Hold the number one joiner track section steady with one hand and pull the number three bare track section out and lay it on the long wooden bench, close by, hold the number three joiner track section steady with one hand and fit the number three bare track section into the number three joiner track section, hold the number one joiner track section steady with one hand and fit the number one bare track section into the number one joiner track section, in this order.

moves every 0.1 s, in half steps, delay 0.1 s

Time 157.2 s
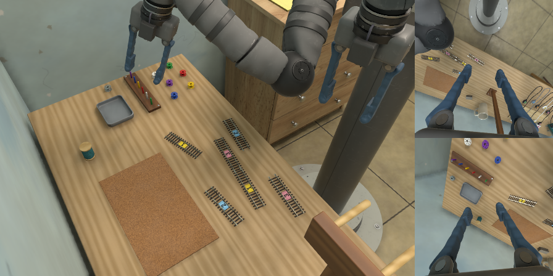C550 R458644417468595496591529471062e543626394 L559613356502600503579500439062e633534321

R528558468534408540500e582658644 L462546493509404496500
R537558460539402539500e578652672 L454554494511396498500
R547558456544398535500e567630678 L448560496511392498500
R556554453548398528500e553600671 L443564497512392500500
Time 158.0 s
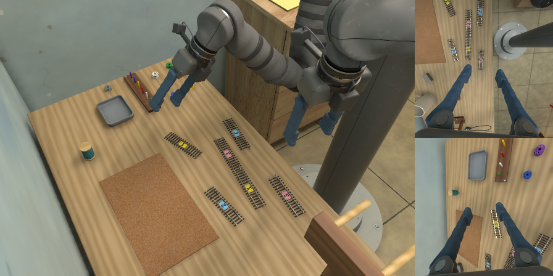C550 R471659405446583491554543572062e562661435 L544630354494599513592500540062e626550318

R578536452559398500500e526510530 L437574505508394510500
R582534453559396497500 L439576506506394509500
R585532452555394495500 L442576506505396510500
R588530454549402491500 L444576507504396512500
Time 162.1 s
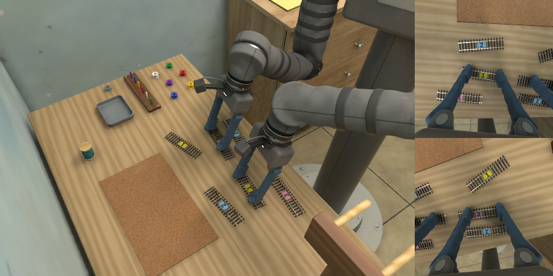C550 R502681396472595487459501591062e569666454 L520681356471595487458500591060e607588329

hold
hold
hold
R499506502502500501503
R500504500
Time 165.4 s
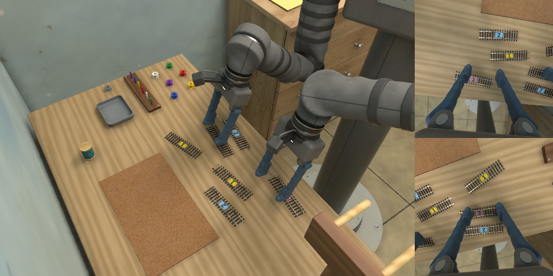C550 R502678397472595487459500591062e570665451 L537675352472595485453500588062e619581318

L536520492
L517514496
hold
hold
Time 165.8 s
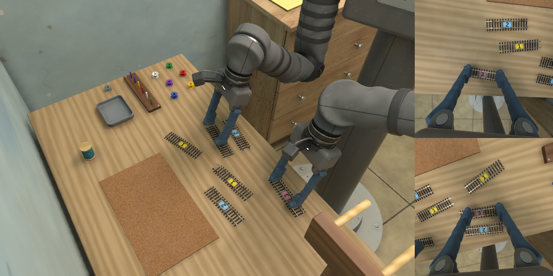C550 R502678397472595487459500591062e570665451 L542677351472595486455500589062e623582316

hold
L500502500
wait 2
L502510497500502500500
L502518494500504500500
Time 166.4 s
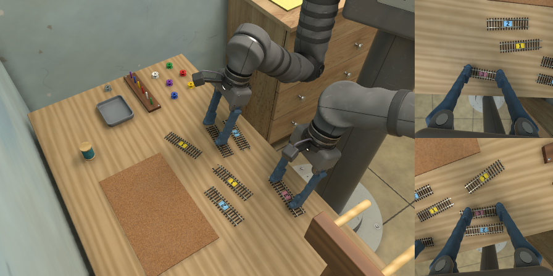C550 R502678397472595487459500591062e570665451 L542677351472595486455500589062e623583316

R500508500 L503524492
R501516498 L502524494
R501524498 L503520499
R501524498 L502516501
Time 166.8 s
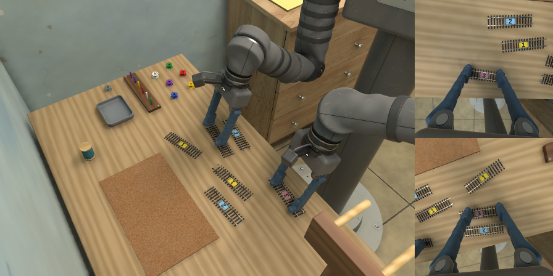C550 R502679397472595487459500591062e571665451 L542681350472595486457500590062e623585316

R500522500 L496514502500496500500
R500516500 L488514504500492500500
R503512495500498500500 L473514509500486500500
R506512487501494498500 L460514510501480498500
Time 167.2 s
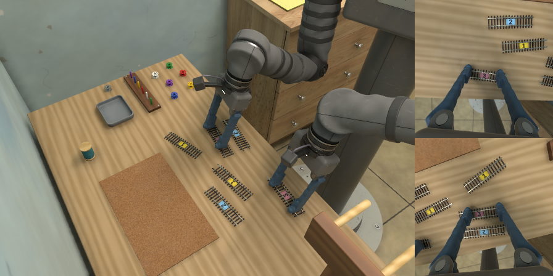C550 R502681397471595487459500591062e573665451 L541681350472595486455500589062e623585317

R513512473501486498500 L450514511500476500500
R521512459501478498500 L450514511500476500500
R526516448501474498500 L457514508500480500500
R531518444500474500500 L470514507500486500500
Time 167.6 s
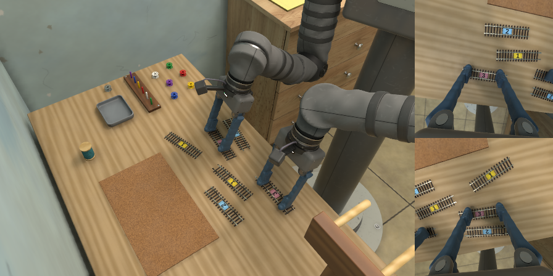C550 R503681394472595485453500588062e572665451 L535681352474595483445500584062e617587321

R533522445500476500500 L482518503
R532524449501480498500 L493522500
R530524457
R525524464 L500522500500498500497
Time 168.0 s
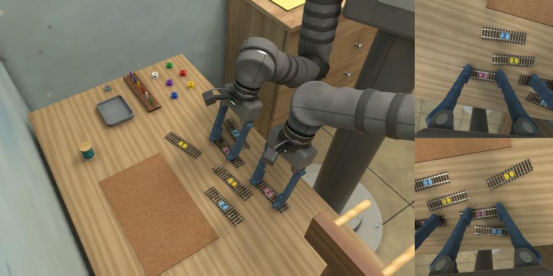C550 R508681386474595482443500582062e573665449 L532681353475595482441500581062e614588323

R520524472501496498500
R515524481
hold
hold
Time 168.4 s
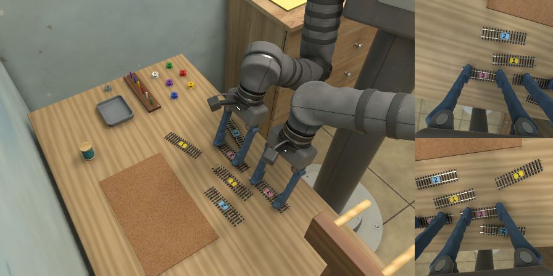C550 R510681382474595482441500581062e574664446 L532681353475595482441500581061e613588323

R506524494
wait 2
R508524498
R511524502501500498500
R511524498
R514524492
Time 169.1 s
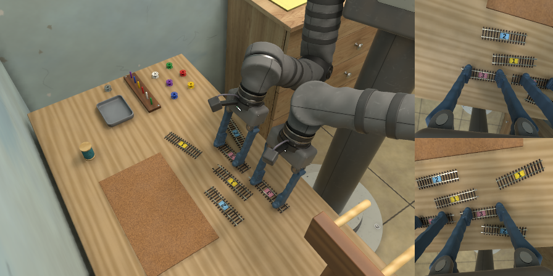C550 R510681382474595481441500581062e575664446 L532681353475595482441500581061e613588323

R516524486e503502507
R519524481e495502508
R517524480e487504513
R515524481e487502513
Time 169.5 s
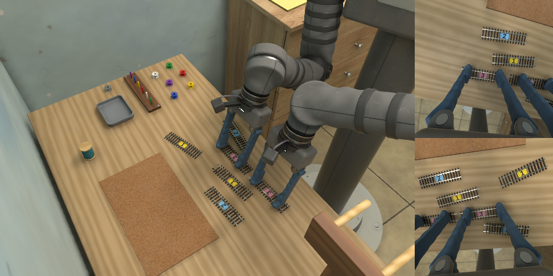C550 R512681381474595481441500581062e573664447 L532681353475595482441500581061e613588323

R515524484e495502508
R515524484
R515524484
R516524482
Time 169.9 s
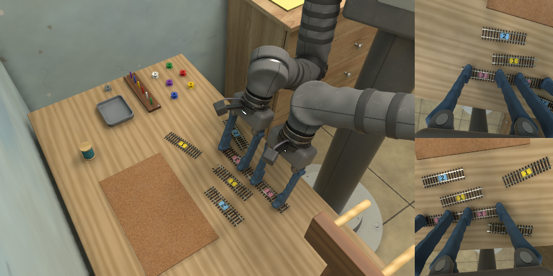C550 R513681379474595482442500581061e571665447 L532681353475595482441500581061e613588323

R517524480
R518524478
R517524480
hold
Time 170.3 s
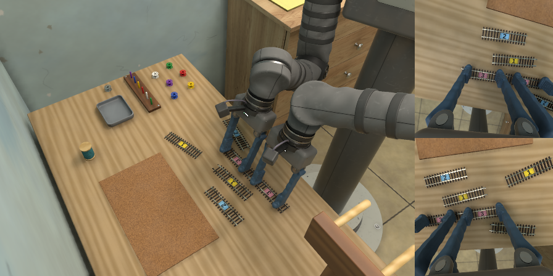C550 R514681377474595482442500581060e572664447 L532681353475595482441500581061e613588323

R513524487
hold
hold
hold
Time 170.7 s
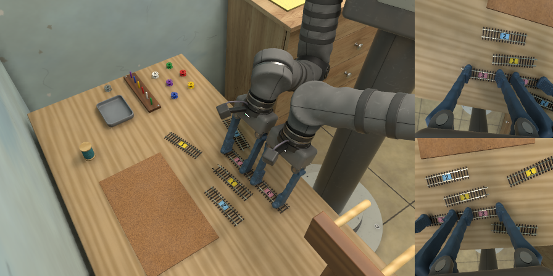C550 R514681377474595481442500581060e572664446 L532681353475595482441500581061e614588323

hold
R505514496
R501506498
R499504502
R497504505501502498500
R496504507
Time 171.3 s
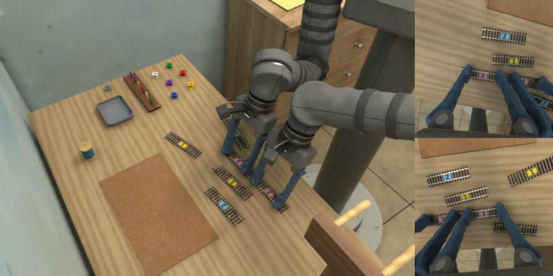C550 R515681376475595482441500581061e572664446 L532681353475595482441500581061e614588323

R495504508
hold
R494504506500500500500
hold
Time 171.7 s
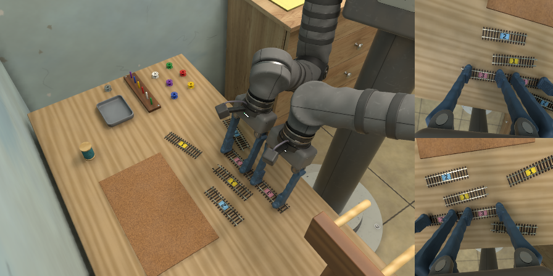C550 R514681377475595482442500581061e571664446 L532681353475595482441500581061e613588323

hold
hold
hold
R499504502500500500504 L500518500
R500502500 L500514500
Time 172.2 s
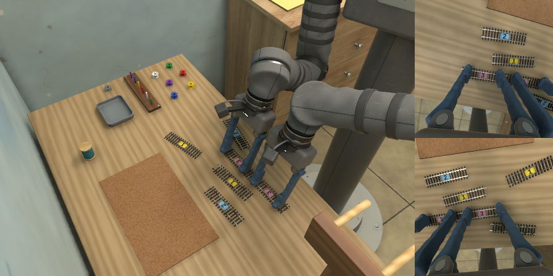C550 R514681378475595482442500581062e571664446 L532681353475595482441500581061e613588323

R501494498 L500510500
R498486499 L500504500500500500500
R489476502500496500497 L500496500
R473470509500492500500 L500488500500500500503
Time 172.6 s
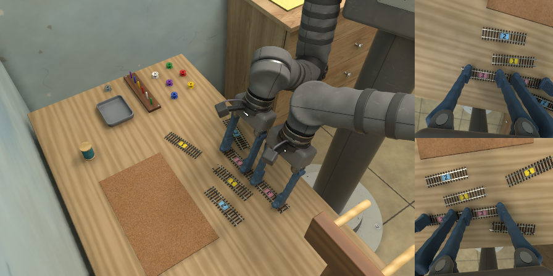C550 R514679378475595482441500581066e570664446 L532681353475595482441500581059e613588323

R441466522500484500500 L493478503500498500503
R408466536500480500500 L481470507
R376472549500476500500 L452466517500494500500
R358482557501474498500 L425466526500490500500
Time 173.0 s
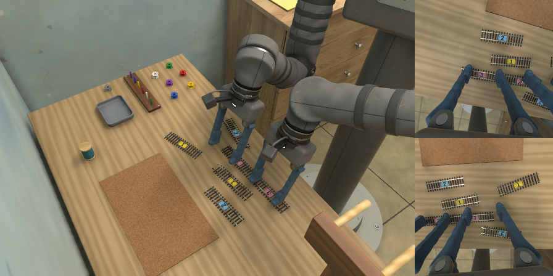C550 R505675381476595480435500576062e562664447 L530678353475595482440500580059e613586324

R355494557500472500500 L403476533500488500500
R361506554500474500500 L398492537500488500500
R395516542497480501500 L416506532500490500500
R427522529 L441516522
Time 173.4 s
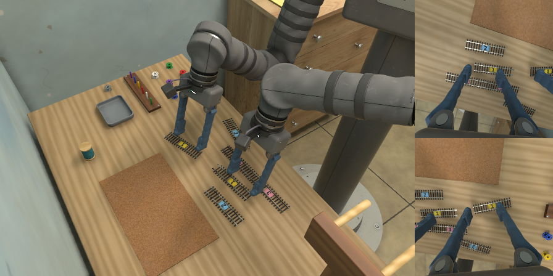C550 R483674389480595477425500566062e547662449 L516675358477595481436500577062e603586332

R462522516 L468516513
L485514505
R494510501502500501500 L494508501499500502500
hold
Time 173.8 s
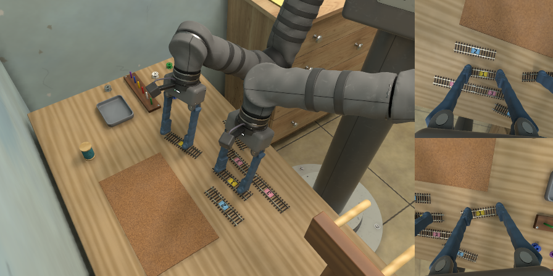C550 R476677392481595476423501564062e546661448 L511677360477595480434500575062e597589340

hold
L500500500
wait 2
R501508503 L500508500
R501516503 L499518502
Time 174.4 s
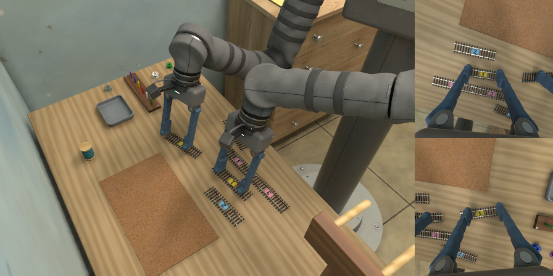C550 R476678392480595476423500564062e546661448 L511677360477595480434500575062e597589340

R501524503 L501524503
R502524501 L501526503
R502522501 L502526504
R502518501500502500500 L503528502
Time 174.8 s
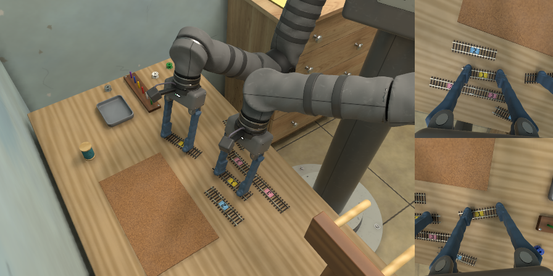C550 R477681392480595476423500564062e549662447 L511681360477595480434500575062e597591341

R506514502500504500500 L503524502
R514514500500508500500 L503524502500502500496
R528516497500516500500
R540520492501520498500
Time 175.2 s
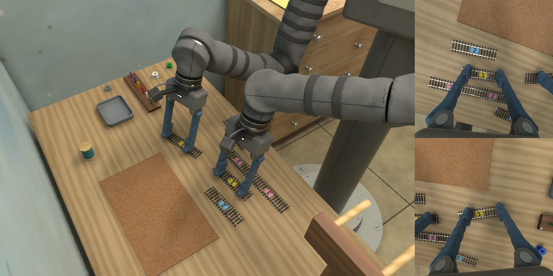C550 R478681392479595476425500566062e552662446 L511681360476595479434500575062e597591340

R548522488501522498500
R548524483501520498500
R543526480501516498500 L503524502501500498500
R536526478
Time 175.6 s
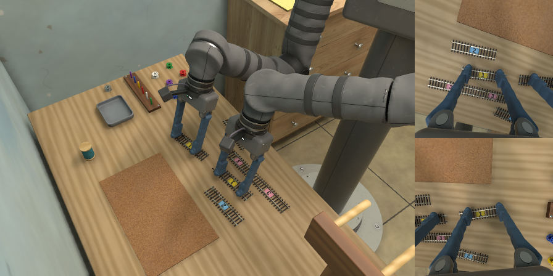C550 R483681391476595478432500573062e557663444 L511681360476595479434500576060e597591340

R527526479502506497500
R521526482
hold
hold
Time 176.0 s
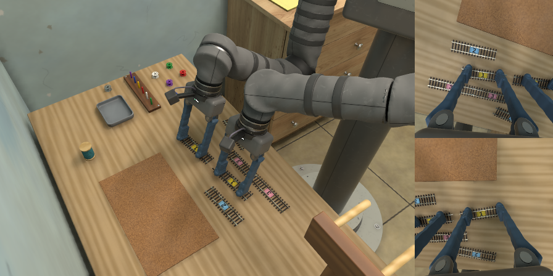C550 R486681389475595479434499575062e561663442 L511681360476595479434500576060e597591340

hold
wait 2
R510526492
R512526489501502498500
R515526484
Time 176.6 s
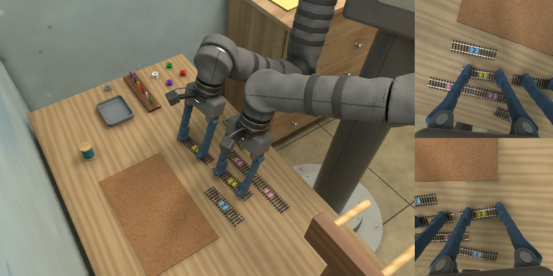C550 R487681388476595479435500576062e562663441 L511681360476595479434500575060e597591340

R519526481
R520526480
R520526480
R519526481
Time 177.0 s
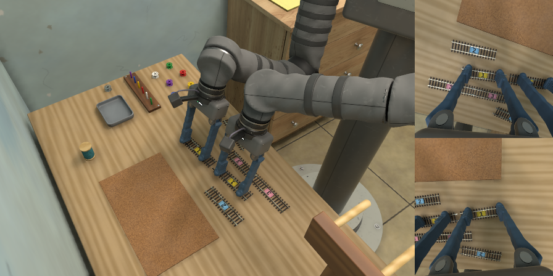C550 R489681386475595479435500576062e564662440 L511681360476595479434500575060e597591341

R516526482
R516526482
R519526481
R520526480
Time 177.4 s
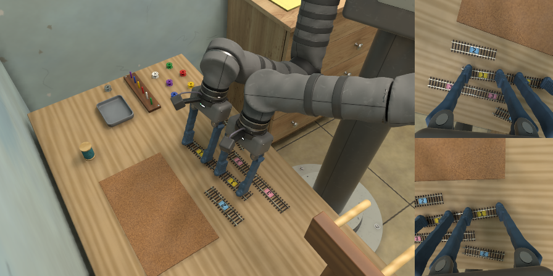C550 R490681384475595480435499576061e565662439 L511681360476595479434500575060e597591340

R520526480
R520526480
hold
R514526485
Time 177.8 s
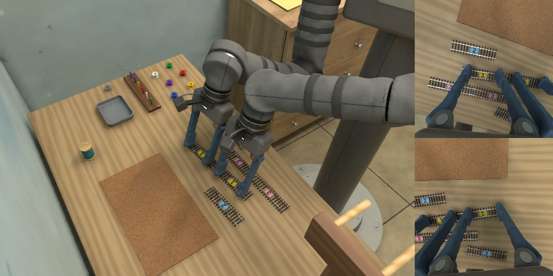C550 R491681383475595480435499576060e566662438 L511681360476595479434500575060e597591340

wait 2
R506514494
R501506498
R498504503
R497504505501500498500
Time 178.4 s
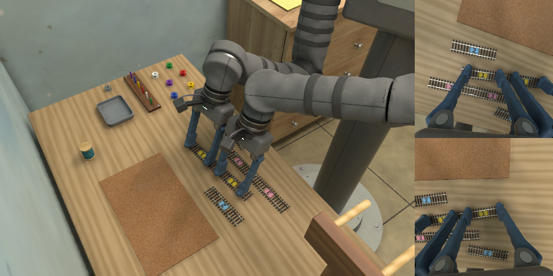C550 R491681383476595480435500576062e565662438 L511681360476595479434500575060e597591340

R494504506
R493504507
R493504507
hold
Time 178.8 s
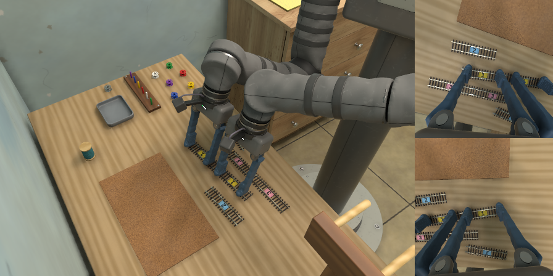C550 R491681383476595480435500576061e564662438 L511681360476595479434500575060e597591341

hold
hold
R499504502500500500503 L503520502
R500502500e496502507 L503516502
R501494498 L502510501
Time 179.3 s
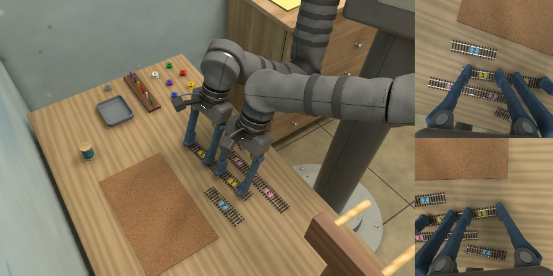C550 R491681384476595480435500576062e564662438 L511681360476595479434500575060e597591341

R500484500 L500504500
R500468500496500502500 L500496500501500498503
R499450502492500509500 L500486500500500500500
R497418505485500516500 L500472500500500500503
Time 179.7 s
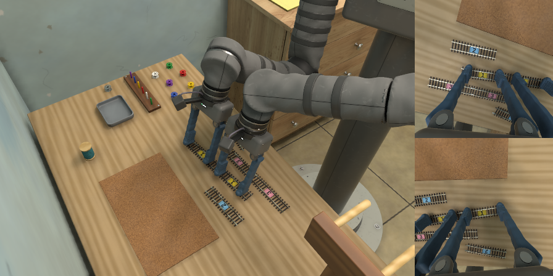C550 R491679384476595480435500576065e562662439 L511681360477595480434500575059e597591341

R494390510479500525535 L500454500500500500538
R486378522477500528500 L506428499
R480386532478500527500 L511402498
R476416537484500518500 L527382496
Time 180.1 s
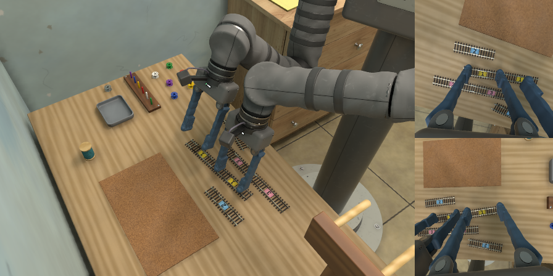C550 R490665385466590471435500576065e562662441 L511675360477595480434500575065e597587339

R476448534491500511500 L543378496
R482476524 L563394495
L574418495
R496496507499500502500 L571450496
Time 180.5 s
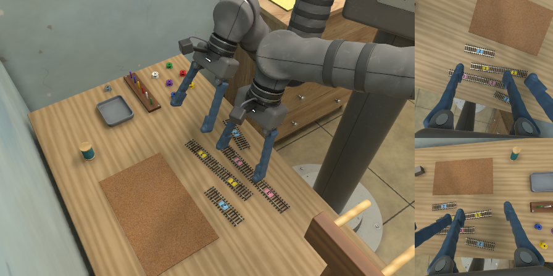C550 R487654390459584465435500576100e558663443 L516658360476595480434500575100e602575333

L557474496
L535490496
hold
hold
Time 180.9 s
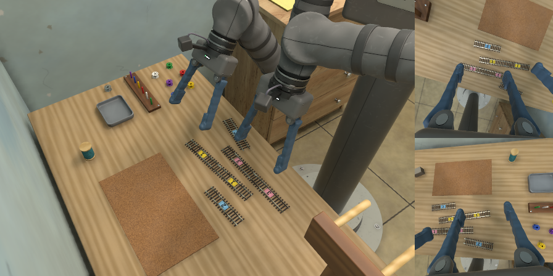C550 R486653391459584465435500576100e558663444 L526651359476595480434500575100e608569327

hold
L502500501
hold
hold
